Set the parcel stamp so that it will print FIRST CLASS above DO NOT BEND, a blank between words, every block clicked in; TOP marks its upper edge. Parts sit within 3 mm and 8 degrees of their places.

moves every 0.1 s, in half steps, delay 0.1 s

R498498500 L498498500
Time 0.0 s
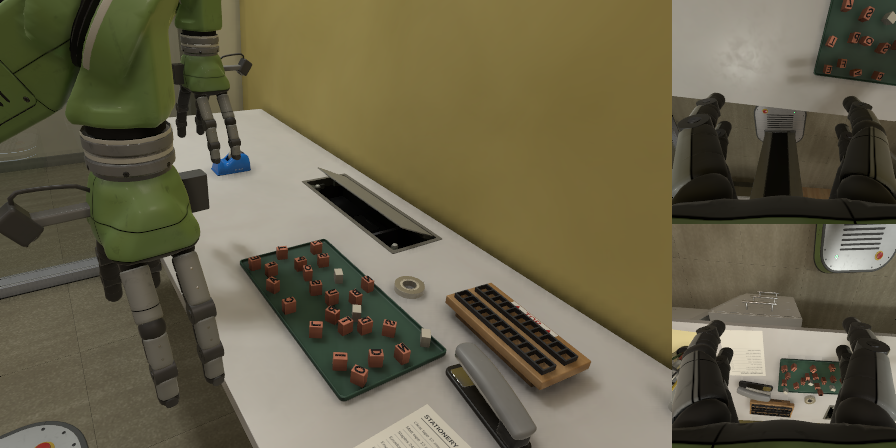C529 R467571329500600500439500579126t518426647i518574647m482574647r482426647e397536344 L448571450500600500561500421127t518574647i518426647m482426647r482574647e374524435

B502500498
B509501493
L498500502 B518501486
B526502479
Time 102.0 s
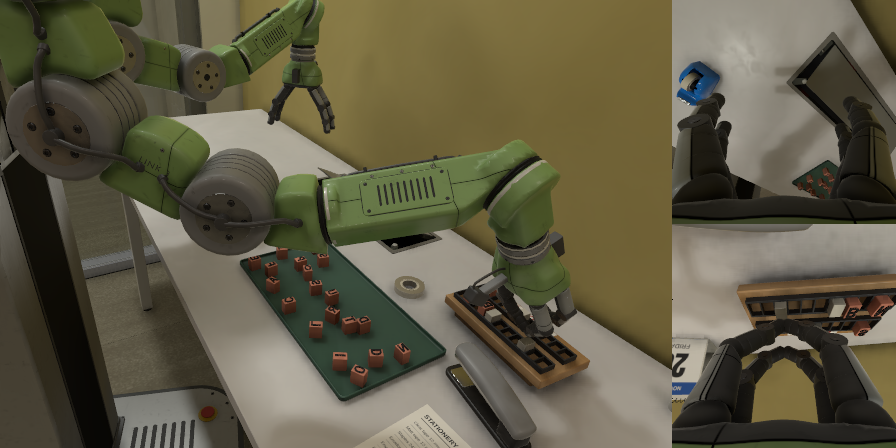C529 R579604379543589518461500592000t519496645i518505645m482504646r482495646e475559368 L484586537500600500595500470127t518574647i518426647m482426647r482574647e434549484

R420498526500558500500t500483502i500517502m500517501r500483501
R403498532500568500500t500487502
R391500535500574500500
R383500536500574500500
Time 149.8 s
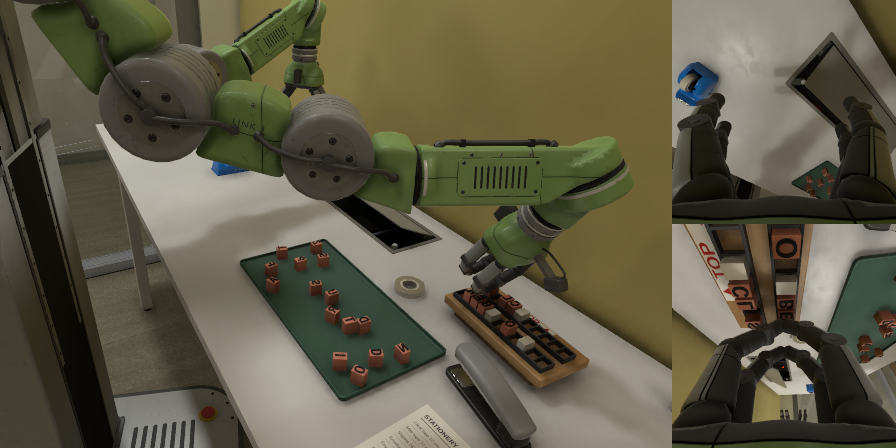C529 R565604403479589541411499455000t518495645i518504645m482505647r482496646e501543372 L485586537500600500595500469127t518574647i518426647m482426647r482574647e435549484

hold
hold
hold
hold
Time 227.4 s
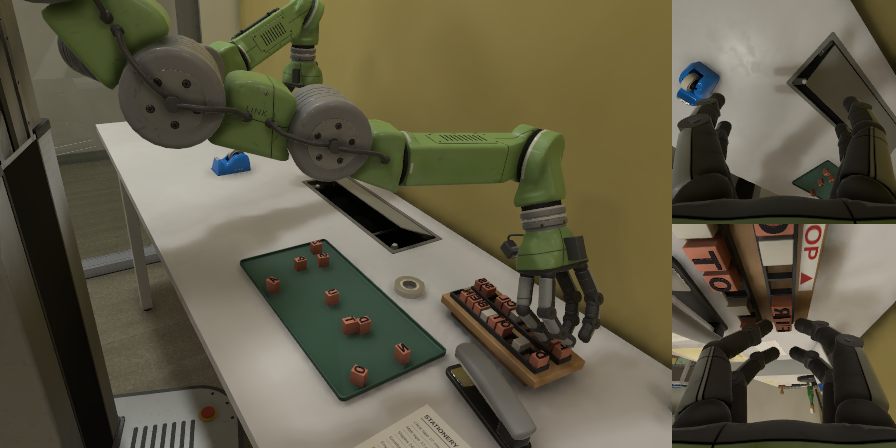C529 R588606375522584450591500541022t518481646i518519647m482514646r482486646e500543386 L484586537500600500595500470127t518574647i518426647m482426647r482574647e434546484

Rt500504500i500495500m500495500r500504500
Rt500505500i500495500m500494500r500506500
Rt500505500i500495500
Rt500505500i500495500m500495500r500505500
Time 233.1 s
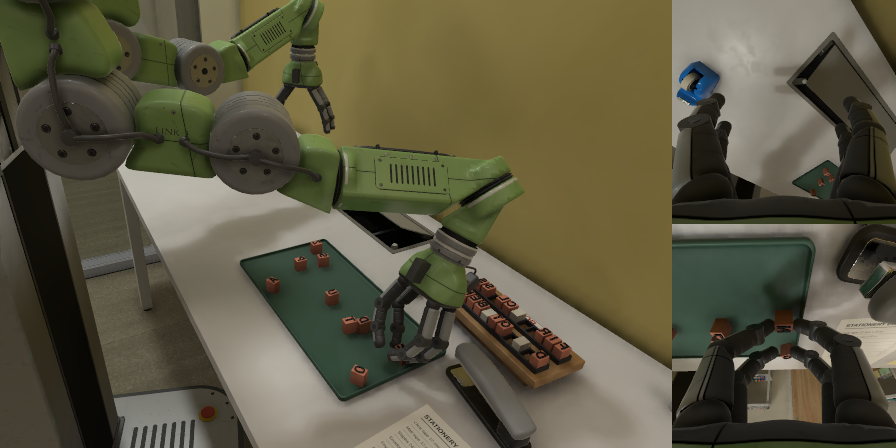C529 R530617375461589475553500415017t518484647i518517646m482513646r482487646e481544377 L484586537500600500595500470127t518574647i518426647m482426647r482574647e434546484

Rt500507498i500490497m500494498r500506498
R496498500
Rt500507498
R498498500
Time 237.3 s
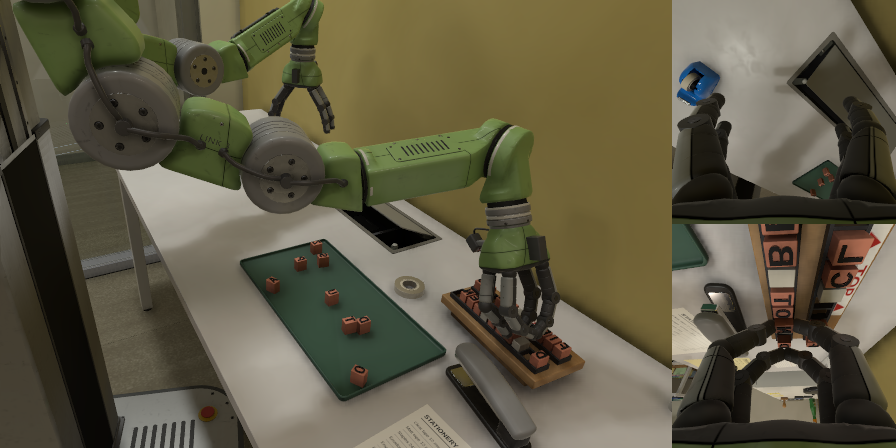C529 R574608377521588458590500544013t518486645i518515646m482505642r482495642e487553382 L484586537500600500595500470127t518574647i518426647m482426647r482574647e434546484

R500492498
R498482500
R496480500
R496482500
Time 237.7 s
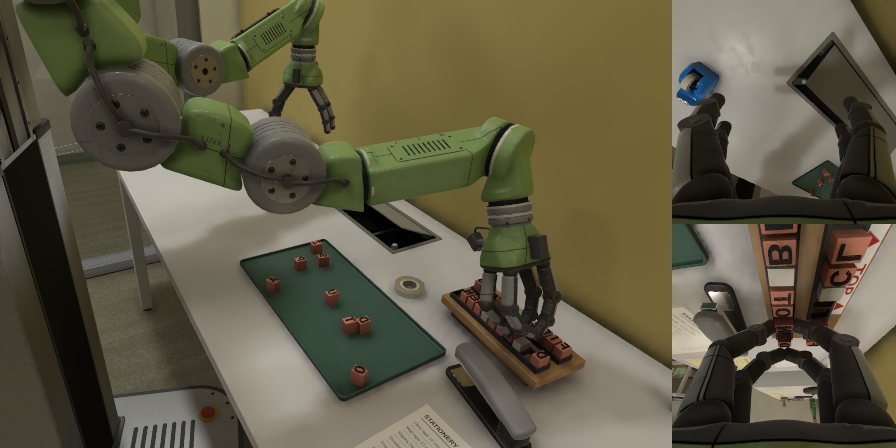C529 R575607377520589458590500544013t518486645i518515646m482505642r482495642e487553382 L484586537500600500595500470127t518574647i518426647m482426647r482574647e434546483

hold
R500496498
hold
hold
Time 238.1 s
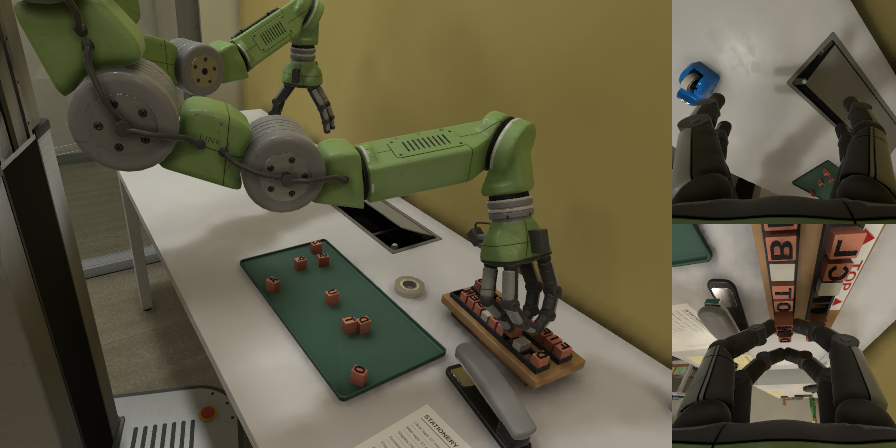C529 R575606377520588458590500544013t518486645i518515646m482505642r482495642e487553382 L484586537500600500595500470127t518574647i518426647m482426647r482574647e434546483

R498502498500502500500
R498506498500504500500
R500508498
R500506500
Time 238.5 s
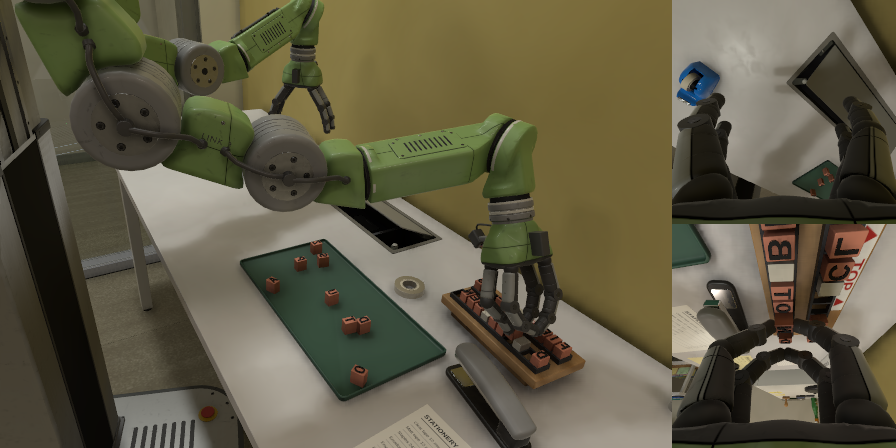C529 R575607377519588458591500542013t518486645i518515646m482505642r482495642e488552382 L484586537500600500595500470127t518574647i518426647m482426647r482574647e434546483

R498508500
R496508498
R496508498
R498508498
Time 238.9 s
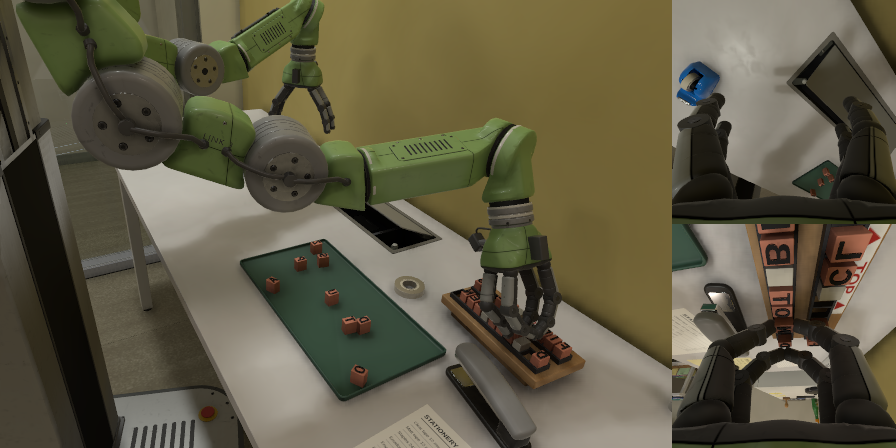C529 R575608377520588458591500542013t518486645i518515646m482505642r482495642e488553383 L484586537500600500595500470127t518574647i518426647m482426647r482574647e434546483

R498508498
hold
hold
hold
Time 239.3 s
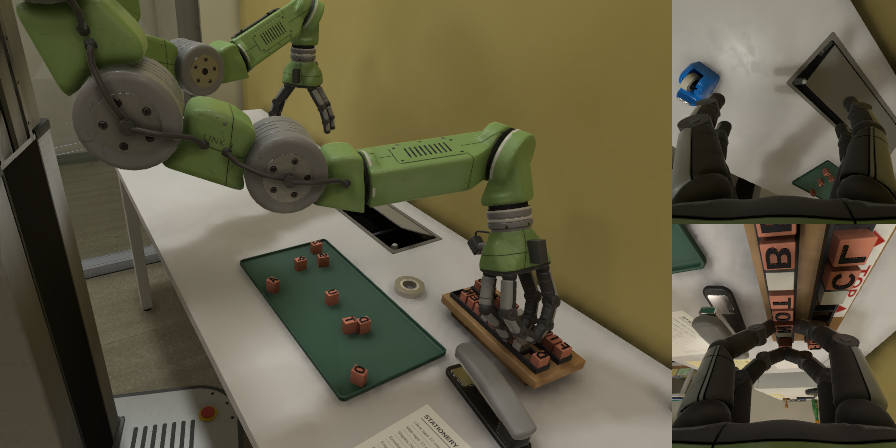C529 R575609377519589458591500542013t518486645i518515646m482505642r482495642e488553383 L485586537500600500595500470127t518574647i518426647m482426647r482574647e434546484

Rt500522489i500467482m500476485r500524485
Rt500508497i500488496m500491496r500509496
Rt500499500i500500501m500501500r500500501
Rt500499500i500501500r500499500
Rt500499499i500501499m500501499r500499499
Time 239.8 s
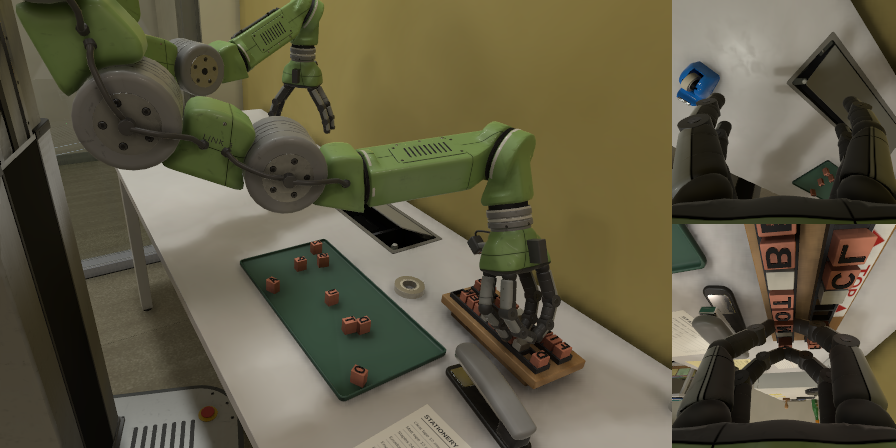C529 R575609377520589458591500542016t518485646i518516646m482506643r482494643e488553383 L484586537500600500595500470127t518574647i518426647m482426647r482574647e434546483

R498498500t500499499i500502499m500501499r500498499
R498496500t500497500i500503500m500503500r500497500
R498494500t500497500i500503500m500502500
R498488498i500502500m500506501r500494501
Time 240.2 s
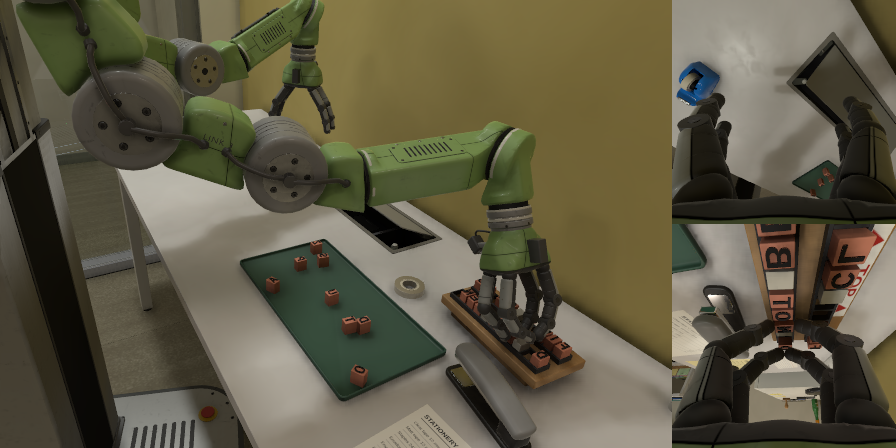C529 R575609377519588458591500542021t518482645i518519646m482508643r482492643e488553383 L484586537500600500595500470127t518574647i518426647m482426647r482574647e434546483

R498482498t500501501i500498501m500505504r500495504
R498478500t500503501i500496500m500503503r500498503
R498480500r500500503
R498488500t500504500i500495500m500497501r500503501
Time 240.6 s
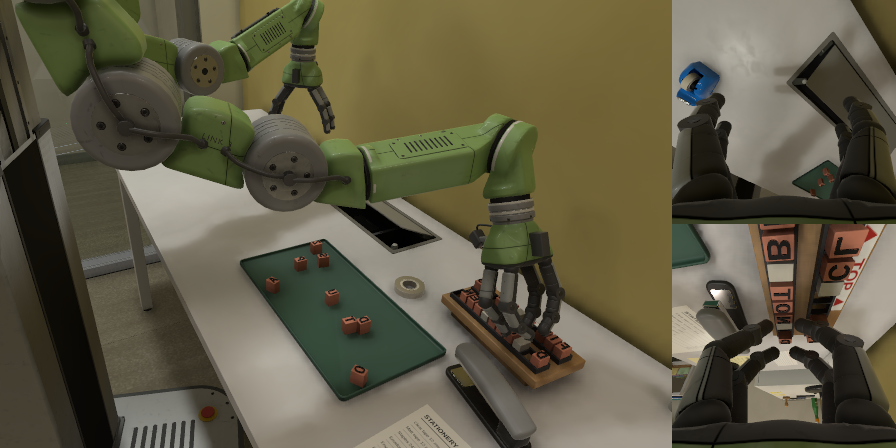C529 R575606377520588458591500542021t518482646i518519647m482514646r482486646e488552383 L484586537500600500595500470127t518574647i518426647m482426647r482574647e434546483

Rt500505500i500496500m500496500r500504500
Ri500496500m500496500r500506499
Rt500504500i500495500m500495500r500506500
Rt500505500i500495500m500496500r500505500
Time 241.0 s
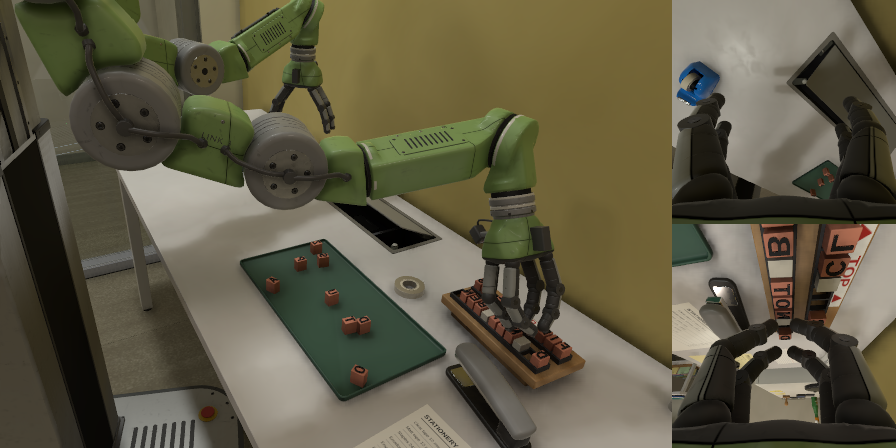C529 R575604377520588458591500542011t518487646i518514646m482511646r482490647e488552383 L484586537500600500595500470127t518574647i518426647m482426647r482574647e434546483

Ri500495500m500496500r500504500
R498502500t500505500i500495500m500496500
R496510500t500505500i500495500m500496500
R494520497t500501500i500499500m500497499r500503499
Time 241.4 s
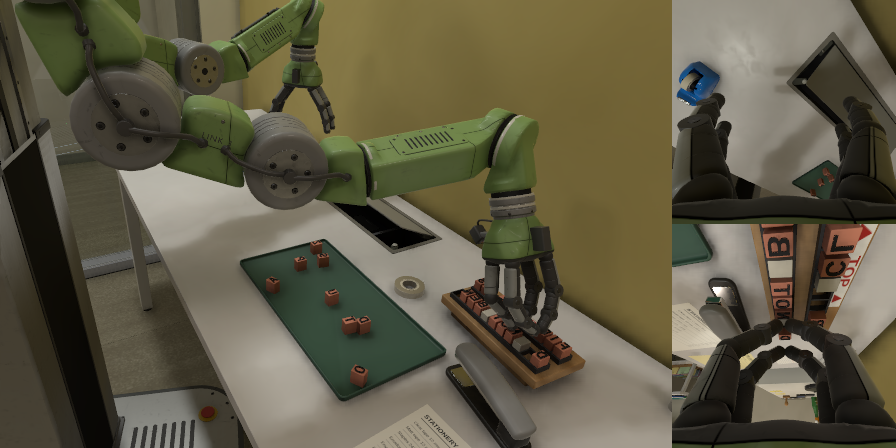C529 R575605377520588458591500542000t518492646i518508647m482508647r482494647e488552383 L484586537500600500595500470127t518574647i518426647m482426647r482574647e434546483

R492524497t500508496i500487494m500486493r500515493
R490532497t501519489i500472483m500470482r500530482
R490532497t501528481i500460471m500459469r500541468
R493526495t501528481i500461471m500459468r500541467
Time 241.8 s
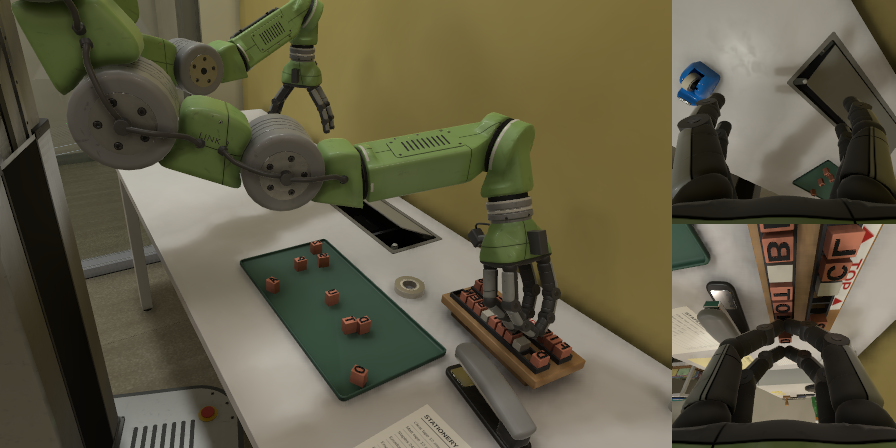C529 R574606377521588458591499542000t517495645i518506645m482506647r482495647e487552383 L484586537500600500595500470127t518574647i518426647m482426647r482574647e434546484

R498504498i500461472
R504482499500500504500t501526483r500540468
R506478499
hold
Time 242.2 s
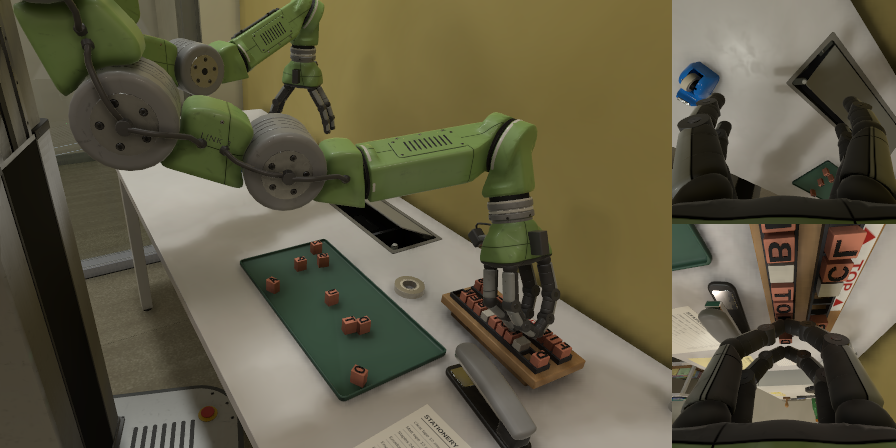C529 R575606377519589458591500542000t518496645i518506645m482505646r482496646e488552383 L485586537500600500595500469127t518574647i518426647m482426647r482574647e434546484

R494494499
hold
R496498500i500462472m500460469r500540469
R490500497500504500500t500517489i500472482m500471480r500529480
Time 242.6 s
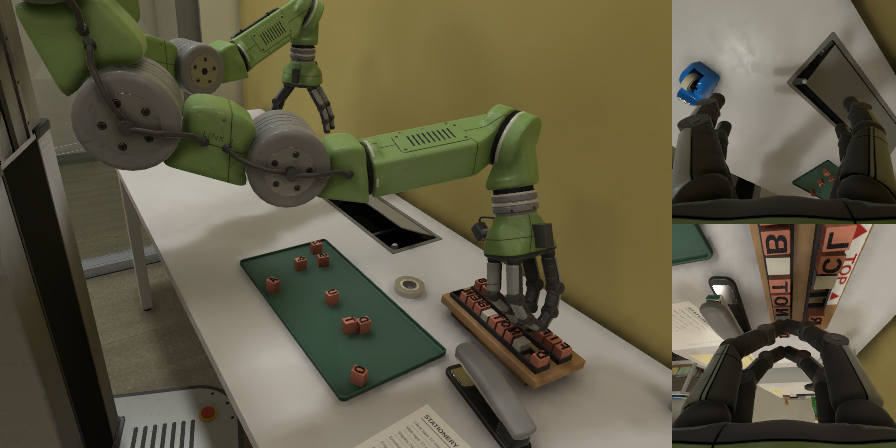C529 R575603377519589458591500542000t518496645i518505645m482505646r482496646e488551383 L484586537500600500595500470127t518574647i518426647m482426647r482574647e434546483

R479500493500510500500t500498498i500496496m500495494r500505494
R457500489500520500500t500484501i500514501m500514500r500485500
R435498484500530500500t500483502i500517502m500517501r500483501
R410498477500540500500t500487502m500515502
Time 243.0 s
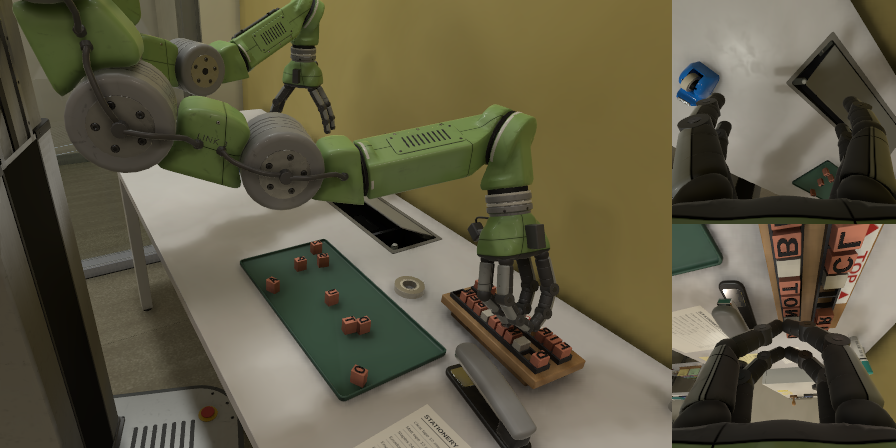C529 R570604376516589457594500535000t518491644i518506644m482507644r482493645e486552382 L485586537500600500595500470127t518574647i518426647m482426647r482574647e434546484

R391498472500550500500m500508501
R375500468500558500500
R367502467500564502500i500501500
R369508468500562502500t500501500m500499500r500500499
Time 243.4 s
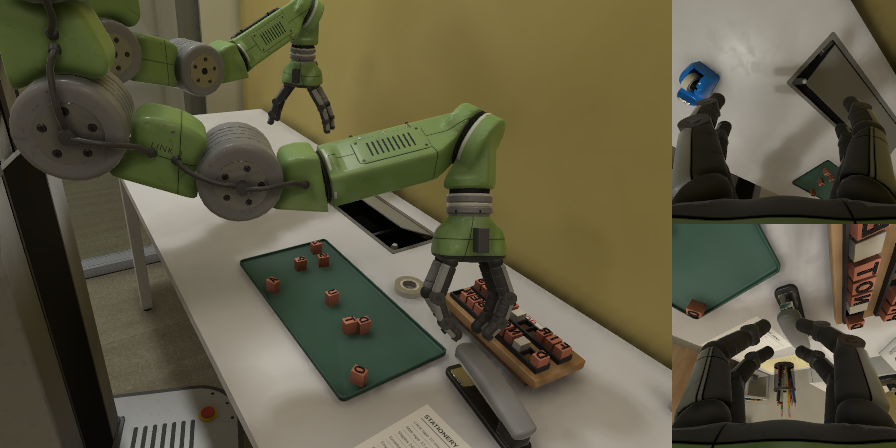C529 R548603371502589454600499502027t518478646i518521647m482522646r482479647e473555378 L484586537500600500595500470127t518574647i518426647m482426647r482574647e434546484

R379512471500556502500r500501500
R400522476500548502500i500499500
R422532480500538504500
R447532487500526504500
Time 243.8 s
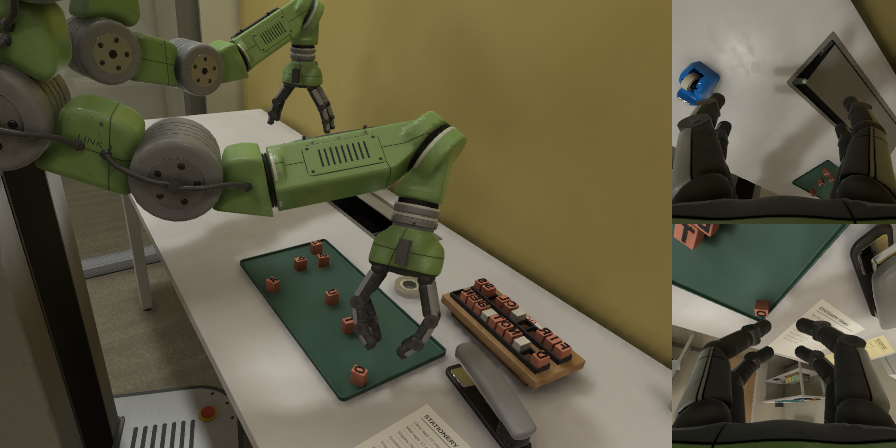C529 R523606365484589457593499463027t518479646i518521646m482521646r482479647e458552373 L484586537500600500595500470127t518574647i518426647m482426647r482574647e434546484

R467524492500516502500
R484512496500508500500
hold
hold
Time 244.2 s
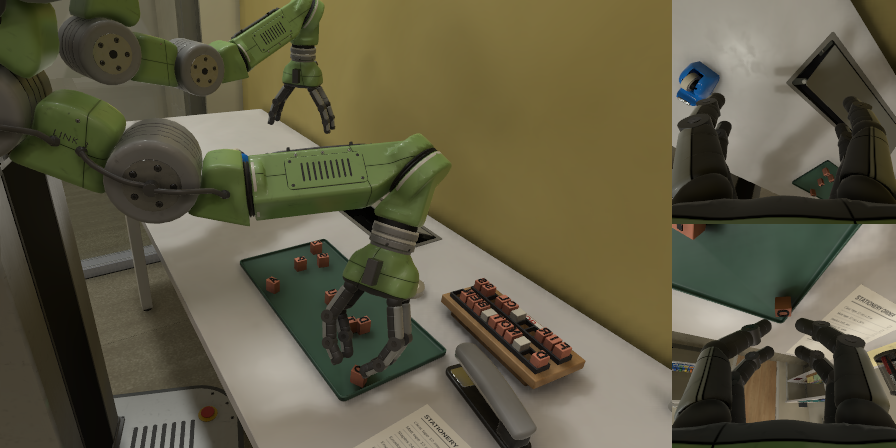C529 R515611363477589460587500451026t518479646i518521646m482521646r482479647e454553372 L485586537500600500595500470127t518574647i518426647m482426647r482574647e434546484

R498512498
R498526498
R498528498
R498522500t500502500i500498500m500498500r500503500
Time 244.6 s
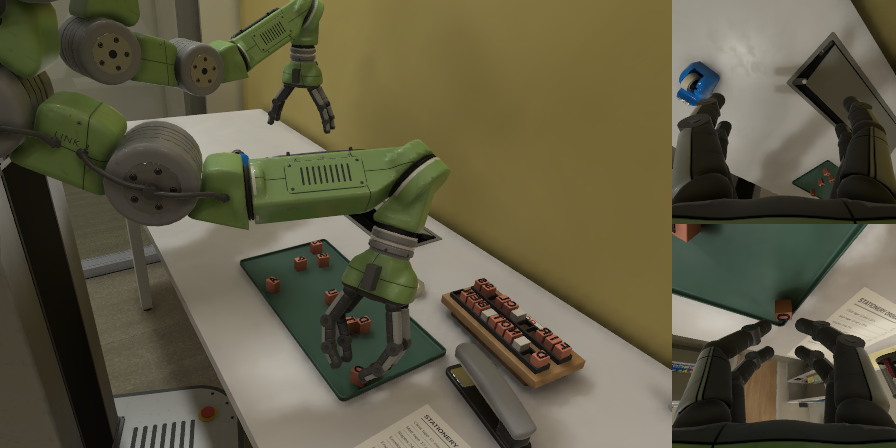C529 R515614363477589460587500451026t518479646i518521646m482521646r482479647e454554372 L484586537500600500595500470127t518574647i518426647m482426647r482574647e434546484

R498512500t500504500i500495500m500495500r500505500
R498506500t500504500r500505500
Rt500504500i500495500m500495500r500504500
Rt500501500i500498499m500498499r500503499
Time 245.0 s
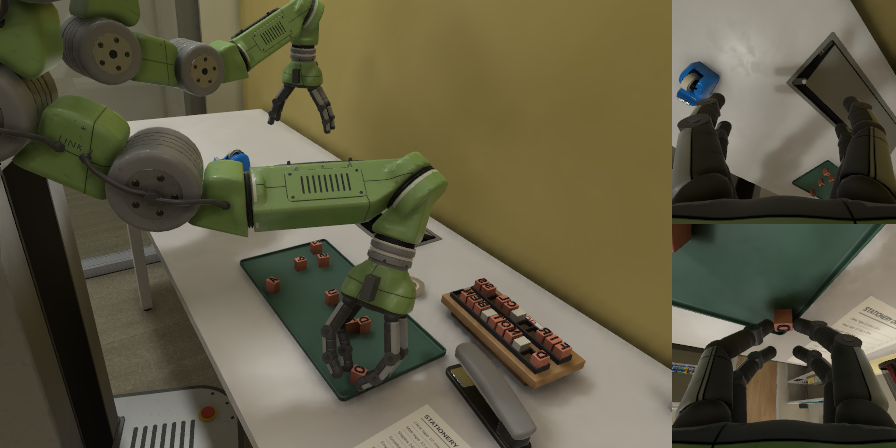C529 R515617363477589460587500451019t518482646i518517647m482517646r482483647e454555372 L484586537500600500595500470127t518574647i518426647m482426647r482574647e434546484

Rt500504498i500493497m500494497r500507497
Rt500506497i500490496m500492496r500509496
R498498500i500491497m500493498
R498490500t500506498i500491497
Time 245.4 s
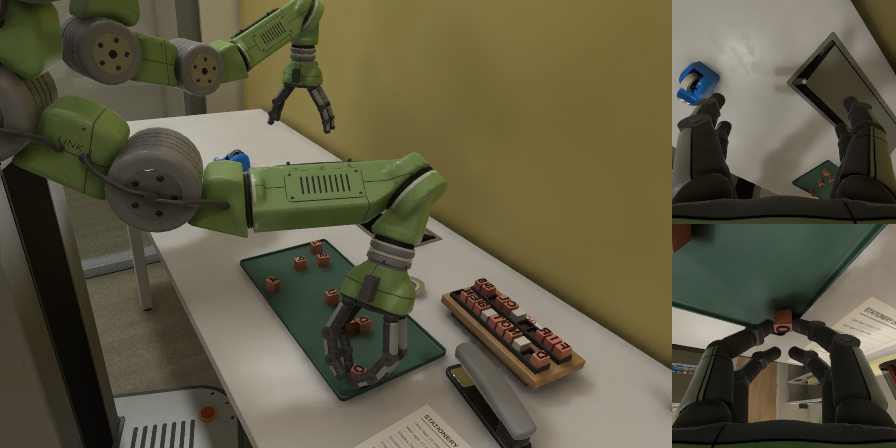C529 R515617363477589460587500451016t518483646i518516646m482511644r482490644e454555372 L484586537500600500595500470127t518574647i518426647m482426647r482574647e434546484

R498482498
R498472498
R500462498500498500500
R508452501500494500500
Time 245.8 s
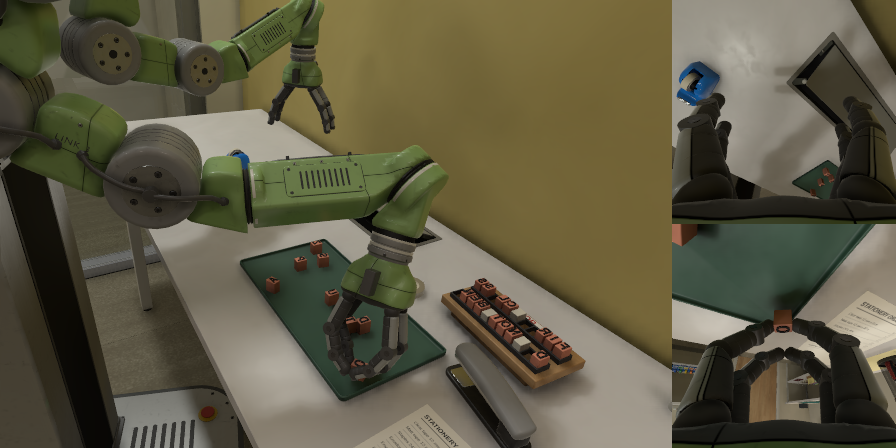C529 R515614363477589460587500451016t518484646i518515646m482508644r482493643e454554372 L484586537500600500595500470127t518574647i518426647m482426647r482574647e434546484

R522444503500490500500
R544450503500480502500
R566462504500470502500e547486512
R592480505500460500500
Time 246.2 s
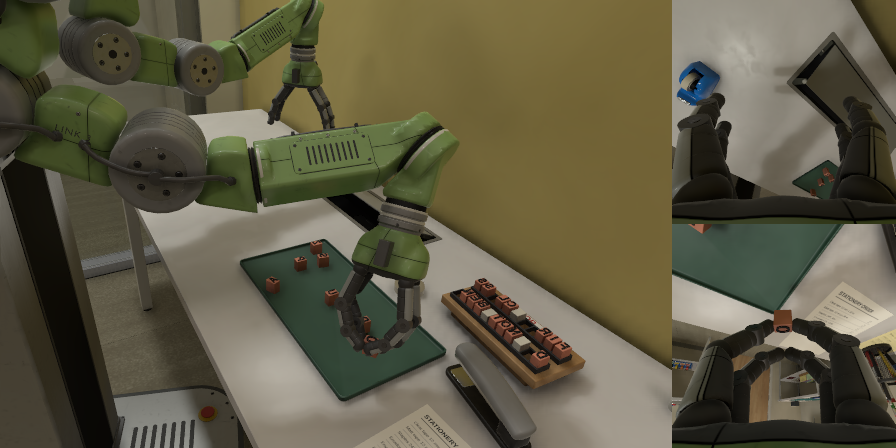C529 R520603363481589458591500458016t518484646i518515646m482508644r482493643e457549373 L484586537500600500595500470127t518574647i518426647m482426647r482574647e434546484

R612492508500450498500
R628496510500442498500
R635498513500438498500
R631500512500438498500
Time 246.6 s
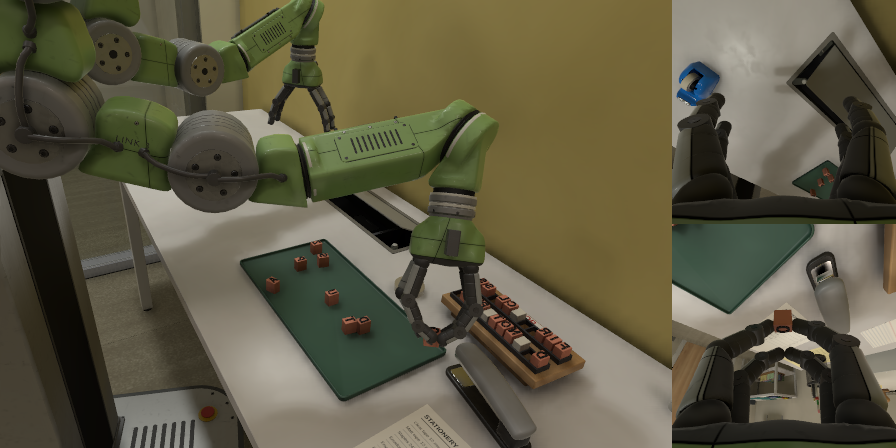C529 R543601365495589454600501491016t518484646i518515646m482508644r482493643e472551376 L485586537500600500595500470127t518574647i518426647m482426647r482574647e434546484

R622502511500442498500
R602504509500452496500
R580506506502462496500
R552504504502474496500
